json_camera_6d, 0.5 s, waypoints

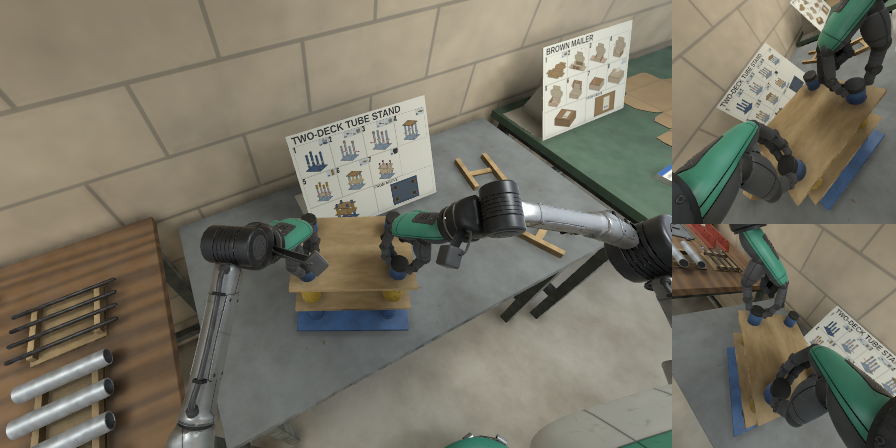R 121 72 604, -6 70 71, -76 -50 42, 24, tips 15 27 124, 23 66 125, 4 66 125, -10 43 56, -22 42 51. L -58 75 608, 10 63 77, -34 75 -57, 24, tips 14 -27 124, 23 -65 125, 5 -66 125, -10 -43 56, -22 -42 51. Base. Camera 770, -4 -61 -79
{"right": {"position": [0.121, 0.072, 0.604], "rotation": [-0.645, 0.517, -0.563, -0.762, -0.496, 0.417], "gripper": 0.024, "thumb": [0.015, 0.027, 0.124], "index": [0.023, 0.066, 0.125], "middle": [0.004, 0.066, 0.125], "ring": [-0.010, 0.043, 0.056], "little": [-0.022, 0.042, 0.051]}, "left": {"position": [-0.058, 0.075, 0.608], "rotation": [0.935, 0.204, -0.291, -0.340, 0.749, -0.569], "gripper": 0.024, "thumb": [0.014, -0.027, 0.124], "index": [0.023, -0.065, 0.125], "middle": [0.005, -0.066, 0.125], "ring": [-0.010, -0.043, 0.056], "little": [-0.022, -0.042, 0.051]}, "base": [0.000, 0.000, 0.000]}

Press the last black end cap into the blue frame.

{"right": {"position": [0.121, 0.069, 0.603], "rotation": [-0.648, 0.518, -0.558, -0.760, -0.479, 0.439], "gripper": 0.009, "thumb": [0.020, 0.065, 0.106], "index": [0.020, 0.043, 0.117], "middle": [0.005, 0.046, 0.116], "ring": [-0.011, 0.043, 0.056], "little": [-0.022, 0.042, 0.051]}, "left": {"position": [-0.059, 0.072, 0.606], "rotation": [0.933, 0.201, -0.297, -0.344, 0.734, -0.586], "gripper": 0.009, "thumb": [0.020, -0.066, 0.106], "index": [0.021, -0.045, 0.117], "middle": [0.006, -0.046, 0.116], "ring": [-0.011, -0.043, 0.056], "little": [-0.022, -0.042, 0.051]}, "base": [0.000, 0.000, 0.000]}
